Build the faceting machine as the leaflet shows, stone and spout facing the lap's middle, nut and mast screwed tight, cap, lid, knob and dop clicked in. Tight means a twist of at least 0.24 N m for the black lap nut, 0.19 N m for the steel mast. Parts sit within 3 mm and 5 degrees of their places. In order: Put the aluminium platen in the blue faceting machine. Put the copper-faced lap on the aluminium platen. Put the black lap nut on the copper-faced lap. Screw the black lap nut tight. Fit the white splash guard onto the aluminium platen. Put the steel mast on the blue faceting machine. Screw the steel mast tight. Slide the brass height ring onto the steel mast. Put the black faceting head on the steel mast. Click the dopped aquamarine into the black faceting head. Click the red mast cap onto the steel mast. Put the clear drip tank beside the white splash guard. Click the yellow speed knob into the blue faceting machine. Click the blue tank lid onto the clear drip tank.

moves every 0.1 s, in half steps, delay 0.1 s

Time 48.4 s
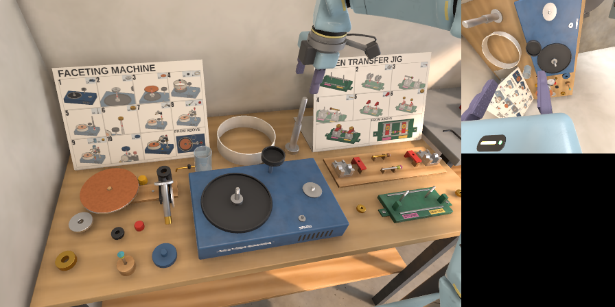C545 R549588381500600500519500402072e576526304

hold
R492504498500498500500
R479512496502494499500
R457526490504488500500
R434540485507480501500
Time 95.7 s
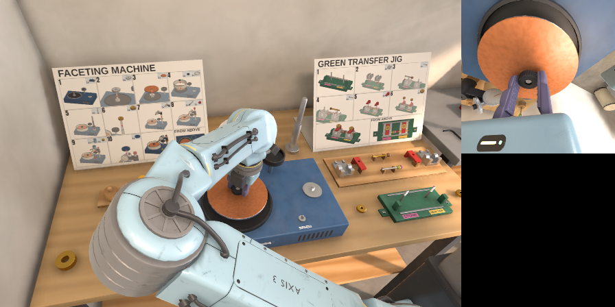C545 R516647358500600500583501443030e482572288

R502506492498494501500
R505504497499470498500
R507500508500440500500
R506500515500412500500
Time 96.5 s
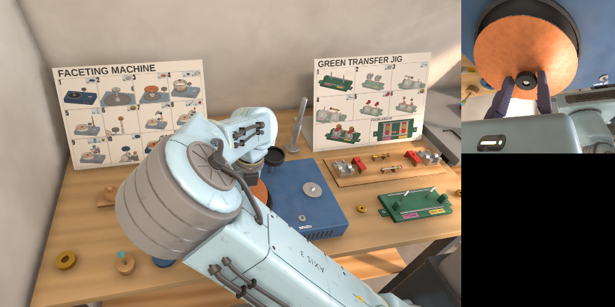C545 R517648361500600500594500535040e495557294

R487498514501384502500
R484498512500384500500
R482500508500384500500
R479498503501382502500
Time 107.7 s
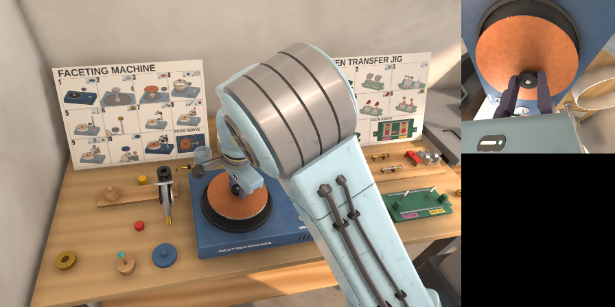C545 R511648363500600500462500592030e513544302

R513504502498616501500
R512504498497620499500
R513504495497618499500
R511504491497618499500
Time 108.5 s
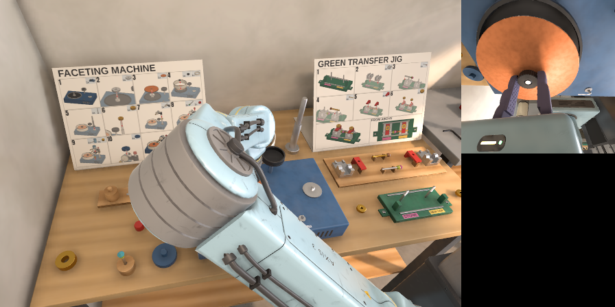C545 R516648361500600500598500520030e491560292

R497506483497614499500
R494506485497598499500
R491506489499576498500
R492506493499544498500
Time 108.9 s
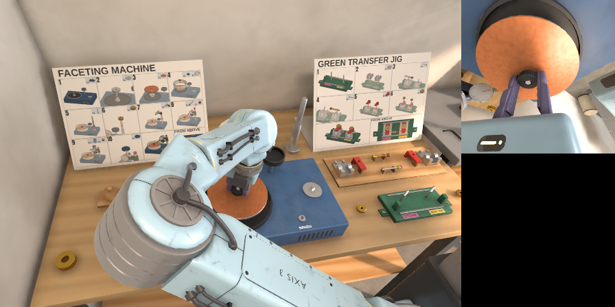C545 R516648358500600501586501449030e482572288

hold
hold
R500506496498498501510
R503506494498494501500
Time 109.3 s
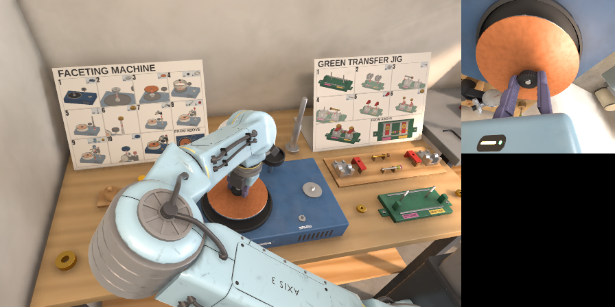C545 R515648357499600500582501443033e481573287

R506502499499470498500
R508500507500442500500
R506500515501416502500e541446523
R504500519500398500500e550438527
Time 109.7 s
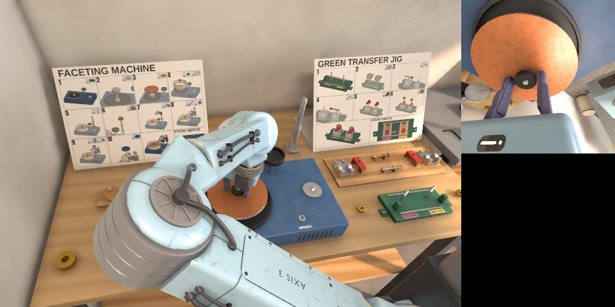C545 R517648358499600500598501479040e486566290

R500500521500390500500e551442529
R495500519501388502500
R492498518501388502500
R488498516501388502500
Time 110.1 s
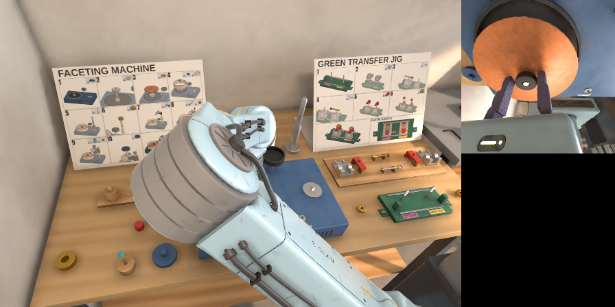C545 R516648363500600499580500560040e497555296

R486498512503390501500
R483498507503390501500
R481500504501390502500
R480500502500390500500
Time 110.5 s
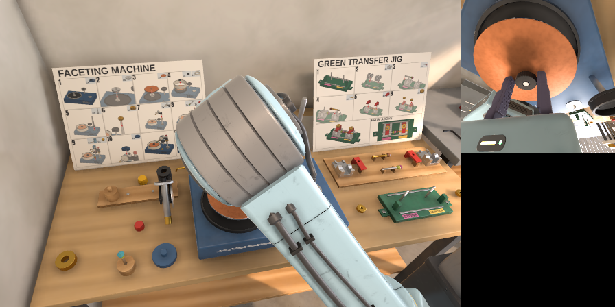C545 R512648364500600500510500600040e507547301

R480498497500390500500
R482498492500390500500
R485500490501388502500
R487500489501392502500
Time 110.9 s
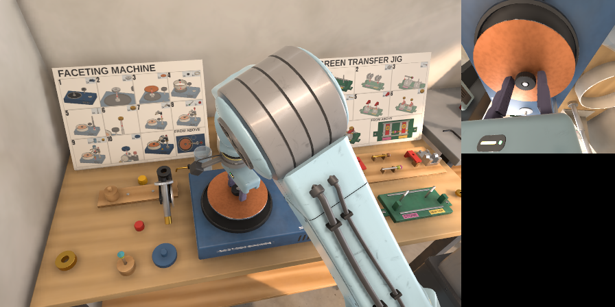C545 R508648363500600500432500574040e516542304

R490498487502408499500
R495500487502430499500
R502500492500460500500
R508500498500492500482
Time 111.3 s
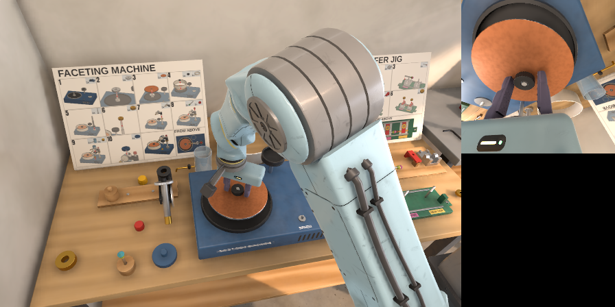C545 R507648361500600500404500529040e521540305

R507500501500528500500
R506500503500558500500
R507502508498584501500
R509502508498602501500
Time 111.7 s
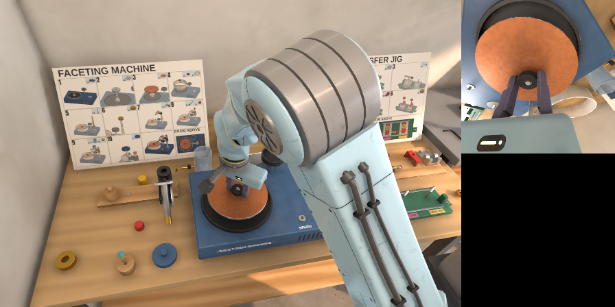C545 R509648362500600500421500562031e518541304

R511502507497612499500
R515502506497614499500
R515502503499612498500
R515502498499614498500
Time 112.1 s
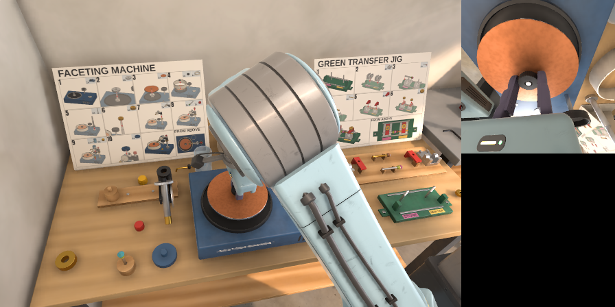C545 R511648364500600500491500600031e509546300

R517502493497616499500
R515504489497612499500
R510504490497598499500
R505504488498576501500
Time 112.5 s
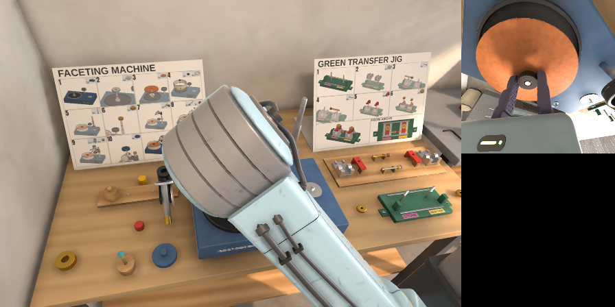C545 R514648363500600500565500576031e500552296

R501502490498542501500
hold
hold
R499502494498516501500
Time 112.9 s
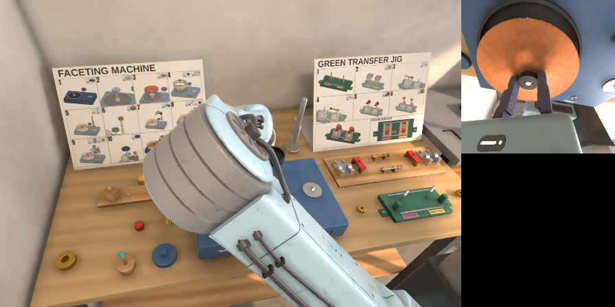C545 R515648363500600501577500563030e497554295

R500502491498528501500
R498502492497528499500
R498502492497524499500
R496502493498516501500
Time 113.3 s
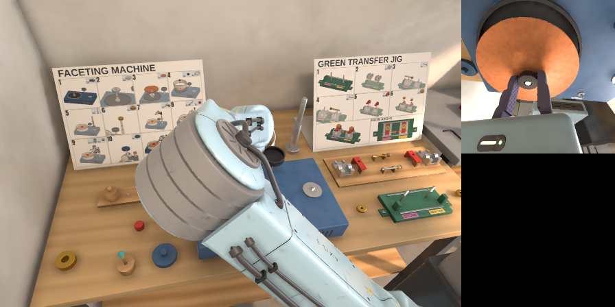C545 R516648362500600500587500549031e495556294

hold
hold
R495502496498500501511
hold
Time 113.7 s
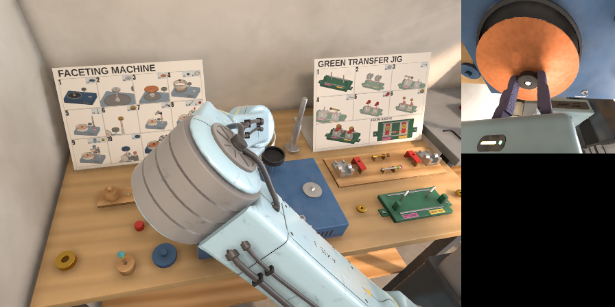C545 R516648362500600500588500547031e495557294

hold
hold
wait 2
R496498498
R499486498
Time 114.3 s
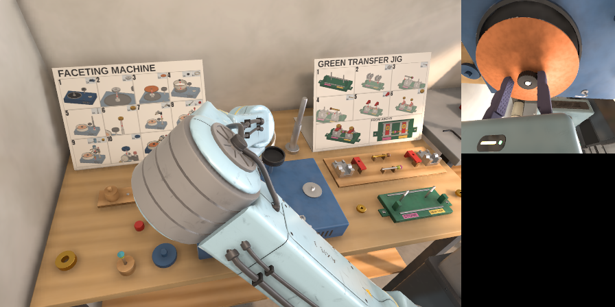C545 R516648362500600500589500546042e495557294

R499474503500498500500
R501468518500488500500
R503470537499478503500
R508484562499466503500
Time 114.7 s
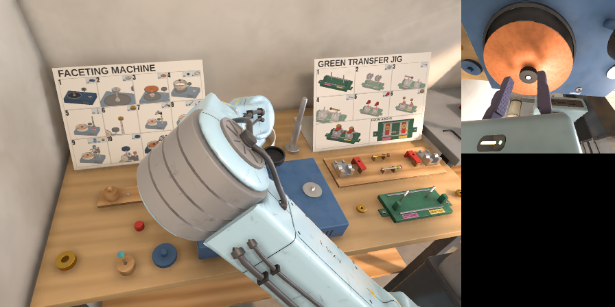C545 R516642366500600500584500554042e498554296

R510498582500452500471
R510512598500444500500
R510522607500438500500
R511534604501436502500
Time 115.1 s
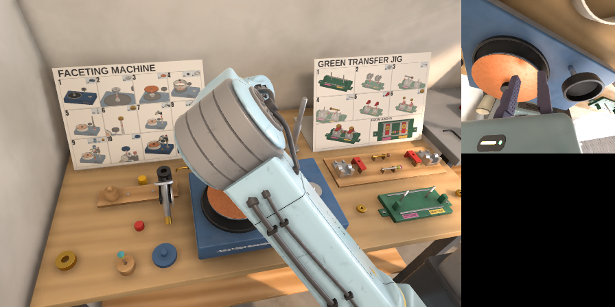C545 R518644386500600499556501583016e505557315

R510544595501438502500
R510548582503444501500
R506550568503452501500
R504536544501468502500
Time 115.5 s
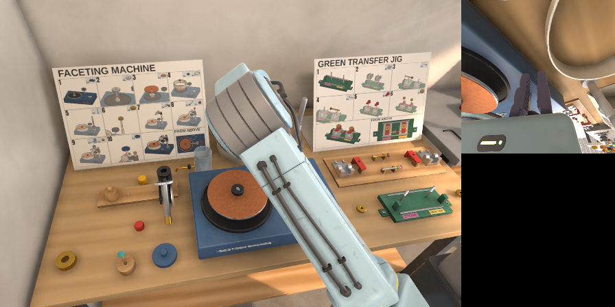C545 R520654404500600499517501598013e511567332

R501522522500482500500
R500510512502490499500
R499506507
R501502502500498500500
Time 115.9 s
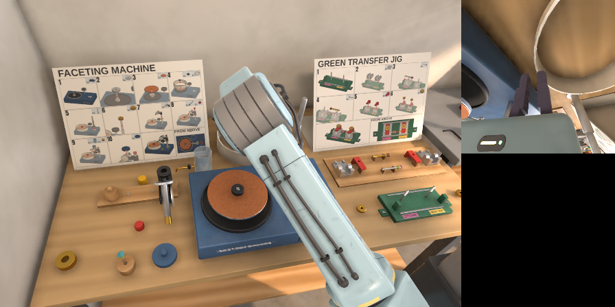C545 R520657408500600500508500600013e512570336

R500502500
hold
hold
R500506500
R502516499
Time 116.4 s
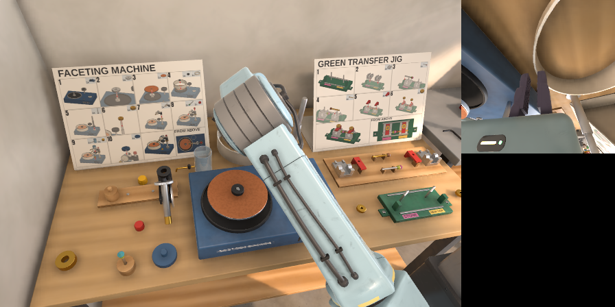C545 R520658408500600500508500600013e512570336

R502530499
R502540499
R501540497
R502534496502500499500
